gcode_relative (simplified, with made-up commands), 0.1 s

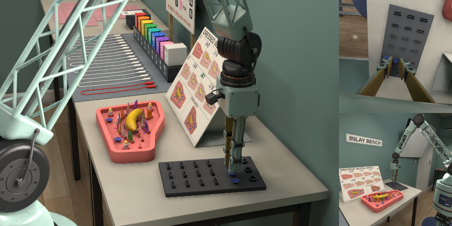R 315 -600 862, 0 0 -100, 100 -7 0, 26. Base. Camera -959 -50 1653, 87 -25 -42, -28 -96 0

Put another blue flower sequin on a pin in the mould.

G91 G1 X-0.1 Y0.1 Z-5.7
